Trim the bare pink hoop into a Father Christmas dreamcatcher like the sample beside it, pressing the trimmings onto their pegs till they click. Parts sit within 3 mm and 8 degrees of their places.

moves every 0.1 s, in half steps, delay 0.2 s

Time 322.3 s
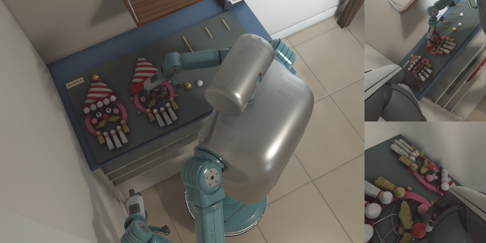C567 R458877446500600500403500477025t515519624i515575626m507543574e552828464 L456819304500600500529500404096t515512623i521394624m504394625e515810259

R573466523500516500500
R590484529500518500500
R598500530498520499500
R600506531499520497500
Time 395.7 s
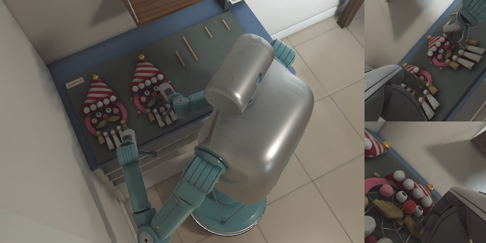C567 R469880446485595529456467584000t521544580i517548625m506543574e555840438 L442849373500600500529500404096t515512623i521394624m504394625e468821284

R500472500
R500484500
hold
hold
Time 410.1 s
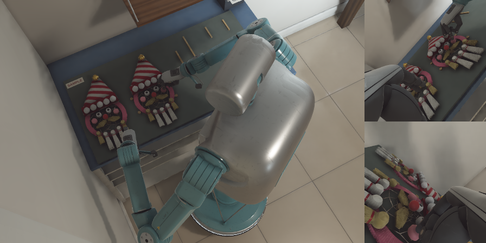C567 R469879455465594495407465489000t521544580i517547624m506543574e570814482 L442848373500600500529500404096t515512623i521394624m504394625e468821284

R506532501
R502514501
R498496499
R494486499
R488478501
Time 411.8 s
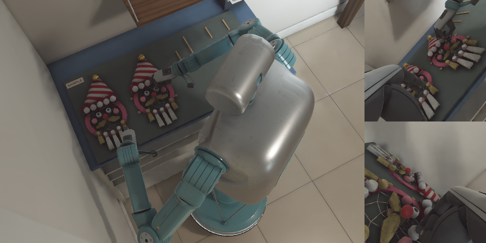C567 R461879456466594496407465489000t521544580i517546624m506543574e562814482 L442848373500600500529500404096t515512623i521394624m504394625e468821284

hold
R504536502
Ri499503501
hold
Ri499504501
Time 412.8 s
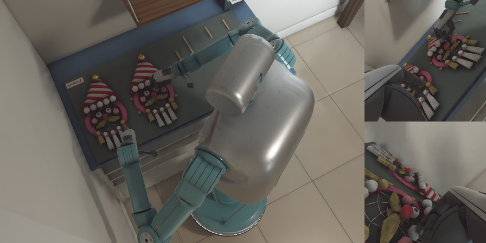C567 R460878456467594496406467489000t521544580i517546624m506543574e562813482 L442849373500600500529500404096t515512623i521394624m504394625e468821284

R489468460i500499500e487496501
R485476456
R489494467
R497512483
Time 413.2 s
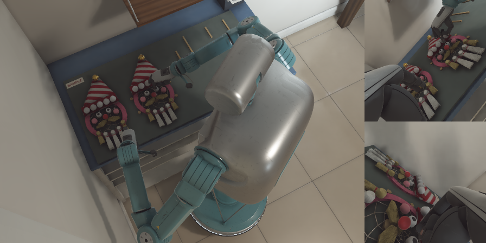C567 R459873451468595496406467489000t521544580i517549625m506543574e560812483 L442848373500600500529500404096t515512623i521394624m504394625e468821284

R502526495
R504532500
R506532501
R510536502
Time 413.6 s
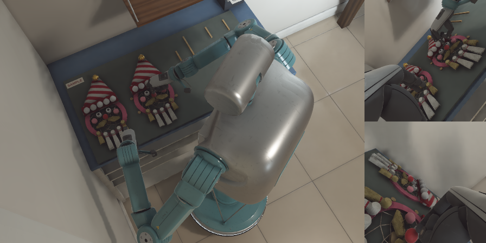C567 R458874447468595496406467489000t521544580i517548625m506543574e559814480 L442848373500600500529500404096t515512623i521394624m504394625e468821284

hold
R509532504
Ri500497499
hold
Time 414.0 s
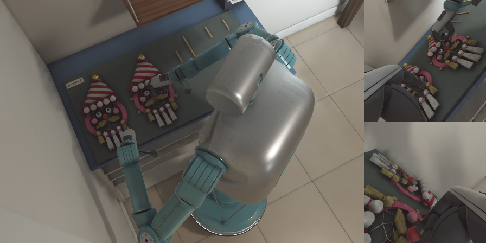C567 R458875446465594496407465488000t521544580i517550625m506543574e560816479 L442848373500600500529500404096t515512623i521394624m504394625e468821284

R507530503i501496499
R503514503
R497496501
R492488503i500496499
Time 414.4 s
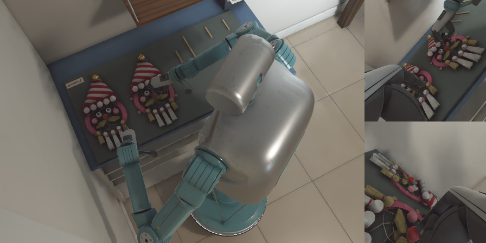C567 R458875446466594496407465489000t521544580i517550625m506543574e560816479 L442848373500600500529500404096t515512623i521394624m504394625e468821284

R487486505i500497499
R468492512i500501500
R455506517
R460516515
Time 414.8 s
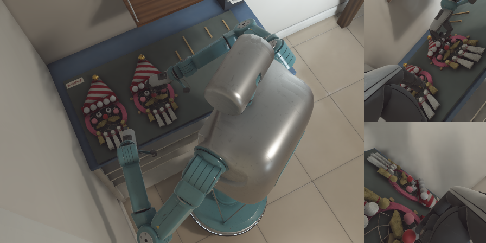C567 R456873447468595496406467489000t521544580i518546624m506543574e558814481 L442848373500600500529500404096t515512623i521394624m504394625e468821284

R478520510
R496524505
R504530502
R506526501
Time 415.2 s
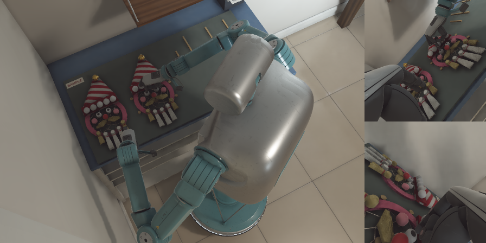C567 R449876450468595496406467489000t521544580i518545624m506543574e551813479 L442848373500600500529500404096t515512623i521394624m504394625e468821284

R509524504
R511528505i500501500
R511534505
R507534503i499501500
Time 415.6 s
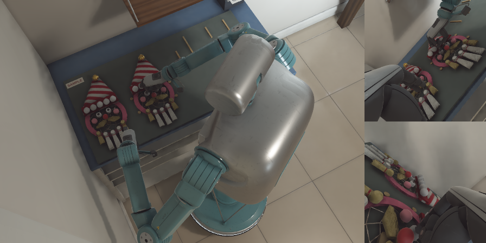C567 R450879450466594496407466489000t521544580i518546624m506543574e552815478 L442848373500600500529500404096t515512623i521394624m504394625e468821284

R505534504
R503534503
hold
Ri499505502
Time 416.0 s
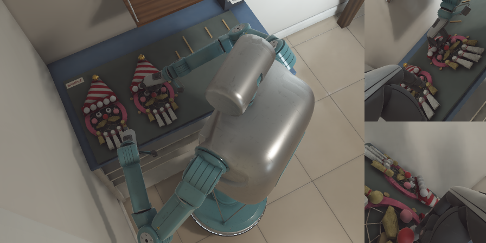C567 R449879450465594495407465489000t521544580i518545623m506543574e552816477 L442848373500600500529500404096t515512623i521394624m504394625e468821284

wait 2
R501516503
R497498501i499506502
R495486498
R491480490e489486504
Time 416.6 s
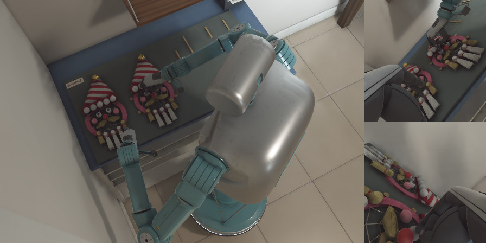C567 R450878450466594495407465489000t521544580i518546624m506543574e552815478 L442848373500600500529500404096t515512623i521394624m504394625e468821284

R485482474i500499500
R478490462i500497499
R480504467
R487512481
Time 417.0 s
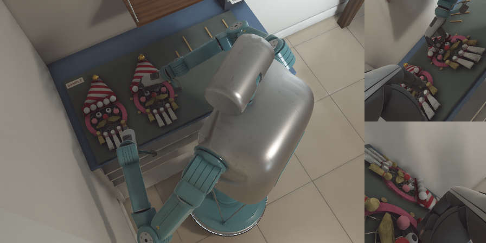C567 R448875448467594496406467489000t521544580i517551625m506543574e549813478 L442848373500600500529500404096t515512623i521394624m504394625e468821284

R497522492i500499500
R503528499
R505526502
R510524502
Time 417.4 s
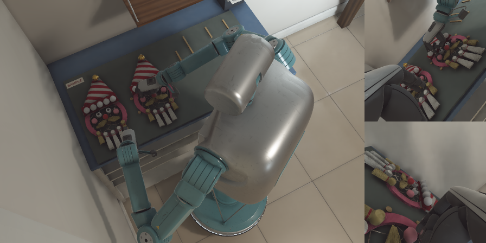C567 R445877443468595496406468489000t521544580i517548625m506543574e546816474 L442848373500600500529500404096t515512623i521394624m504394625e468821284

R514528504
R513532506
R507532505
R503532503
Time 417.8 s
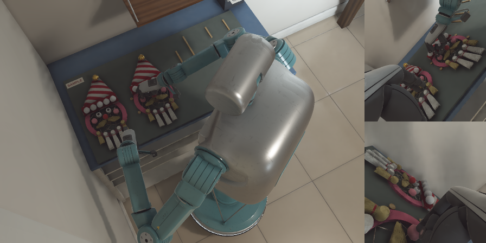C567 R445879443466594496407466489000t521544580i517550625m506543574e547818473 L442848373500600500529500404096t515512623i521394624m504394625e468821284

hold
R505532504i500498499
hold
Ri500499500
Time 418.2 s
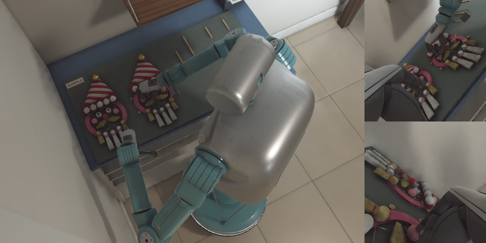C567 R445879443465594496407465489000t521544580i517549625m506543574e547818473 L442848373500600500529500404096t515512623i521394624m504394625e468821284

Ri500499500
R505522502
R499506502i500499500
R494488504
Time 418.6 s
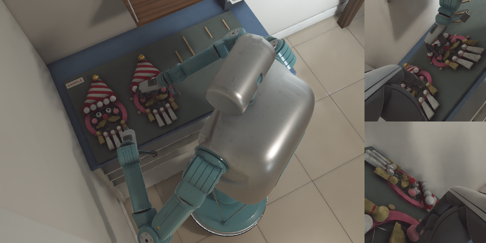C567 R445879443465594496407465489000t521544580i517548625m506543574e547818473 L442848373500600500529500404096t515512623i521394624m504394625e468821284

R491474511
R480464526
R464460547i500501500
R457468553
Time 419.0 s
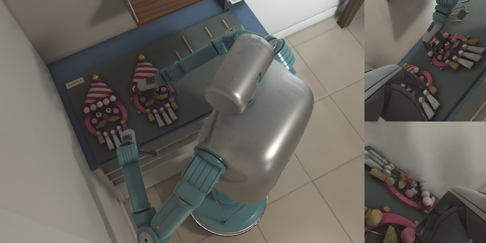C567 R443876444468595496406467489000t521544580i517546624m506543574e546816475 L442848373500600500529500404096t515512623i521394624m504394625e468821284

R466484542
R483508523
R498524510
R505534504
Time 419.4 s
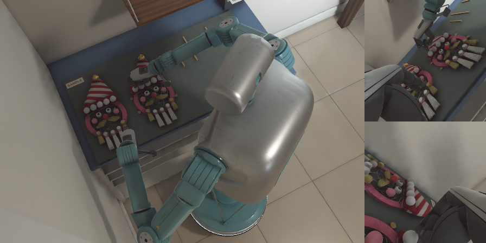C567 R436871454468595496406467489000t521544580i518545624m506543574e539807478 L442848373500600500529500404096t515512623i521394624m504394625e468821284

R508534501
R510538502i500501500
R510536502
Ri500501500
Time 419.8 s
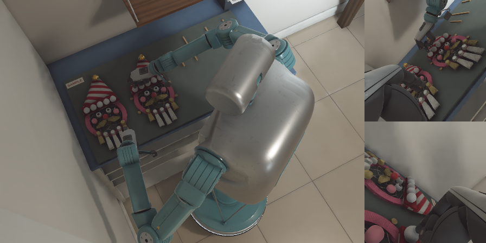C567 R436874454466594496407466489000t521544580i518546624m506543574e539809476 L442848373500600500529500404096t515512623i521394624m504394625e468821284

hold
hold
R504516502
R500496500
R502486501i499501500
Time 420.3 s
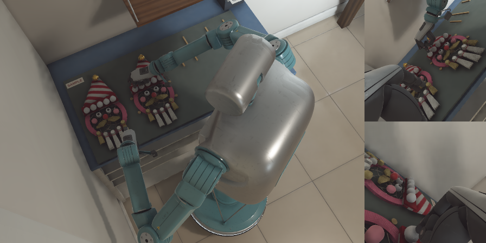C567 R436874454465594496407465489000t521544580i518547624m506543574e539809476 L442848373500600500529500404096t515512623i521394624m504394625e468821284

R507480503e503480517
R524480511i500501500e520482524
R536486518
R532498516
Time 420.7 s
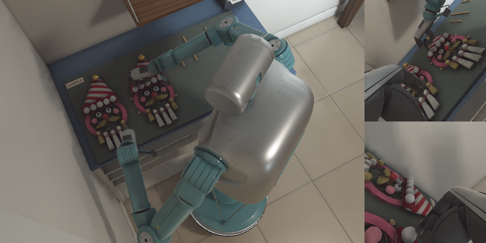C567 R437871455467594497406467489000t521544580i518545624m506543574e539807478 L442848373500600500529500404096t515512623i521394624m504394625e468821284

R521510512i500501500
R511524505
R507534503
R506536501i500501500
